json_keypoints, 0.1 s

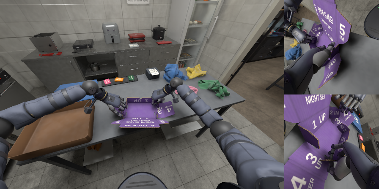R 587 -145 874, 17 -8 -98, 6 100 -7, 0, tips 18 37 106, 24 50 107, 7 45 63, -10 42 56, -22 41 51. L 522 149 920, 29 16 -94, 10 97 20, 0, tips 64 -96 79, 23 -81 105, 5 -84 111, -13 -79 106, -31 -69 91. Base. Camera 131 -5 1418, 72 -5 -70, -7 -100 0
{"right": {"points": [566.4, -135.8, 992.1, 586.3, -154.8, 874.9, 587.5, -134.9, 873.5], "thumb": [18.1, 36.7, 106.0], "index": [24.3, 49.9, 106.6], "middle": [6.6, 45.1, 62.7], "ring": [-10.0, 42.4, 56.0], "little": [-21.8, 41.4, 50.9]}, "left": {"points": [486.4, 129.6, 1032.6, 522.6, 158.6, 921.5, 520.5, 139.1, 917.5], "thumb": [63.9, -95.8, 79.3], "index": [23.1, -80.6, 104.7], "middle": [4.8, -83.8, 110.9], "ring": [-13.2, -78.6, 105.8], "little": [-31.4, -68.5, 91.1]}, "base": [0.0, 0.0, 0.000]}

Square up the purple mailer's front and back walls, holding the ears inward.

{"right": {"points": [567.4, -136.1, 989.0, 587.1, -155.6, 871.8, 588.3, -135.7, 870.4], "thumb": [21.1, 45.3, 101.4], "index": [20.5, 43.9, 102.6], "middle": [6.6, 44.4, 63.2], "ring": [-10.5, 42.0, 56.7], "little": [-21.4, 41.4, 50.9]}, "left": {"points": [476.5, 130.4, 1026.8, 524.2, 158.3, 919.8, 522.4, 138.8, 915.8], "thumb": [64.3, -96.5, 79.3], "middle": [4.7, -84.3, 111.4], "ring": [-13.3, -78.8, 106.1], "little": [-31.5, -69.2, 91.8]}}
